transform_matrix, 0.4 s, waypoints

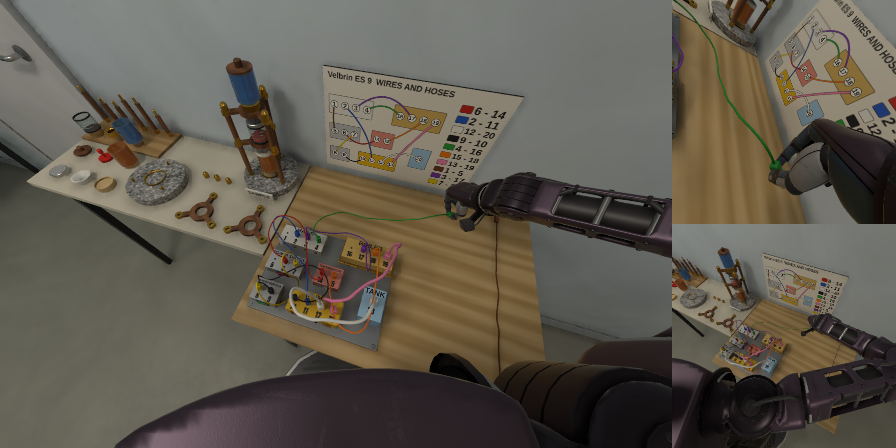R 447 -322 150, 4 -15 -99, 96 26 0, 2, tips 14 28 104, 14 48 106, 5 38 53, -9 35 47, -18 35 43. Base. Head -5 57. Camera 119 -9 648, 54 -4 -84, -8 -100 0
matrix: -0.260 0.965 0.039 0.447 0.954 0.263 -0.145 -0.322 -0.150 -0.001 -0.989 0.150; gripper: 0.002; thumb: 0.014 0.028 0.104; index: 0.014 0.048 0.106; middle: 0.005 0.038 0.053; ring: -0.009 0.035 0.047; little: -0.018 0.035 0.043
base: 0.000 0.000 0.000
head: -0.084 0.999

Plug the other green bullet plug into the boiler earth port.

matrix: -0.447 0.893 -0.049 0.457 0.888 0.450 0.098 -0.266 0.110 0.000 -0.994 0.183; gripper: 0.000; thumb: 0.016 0.044 0.099; index: 0.016 0.032 0.100; ring: -0.009 0.036 0.047
head: -0.086 0.999
